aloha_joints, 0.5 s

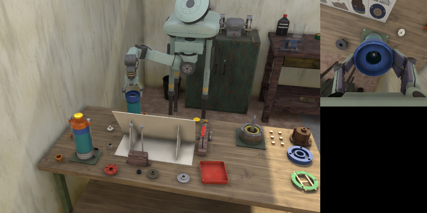R joints 87 105 -76 95 -73 102 -3, 629 -300 236, 0 0 -100, 26 -97 0, 91. Torso joints 618. Base. Camera 2136 208 1142, -83 -18 -53, -21 98 0
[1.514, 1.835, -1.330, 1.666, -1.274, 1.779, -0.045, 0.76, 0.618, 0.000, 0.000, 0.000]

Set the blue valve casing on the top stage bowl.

[1.517, 1.826, -1.337, 1.677, -1.285, 1.767, -0.043, 0.72, 0.618, 0.000, 0.000, 0.000]
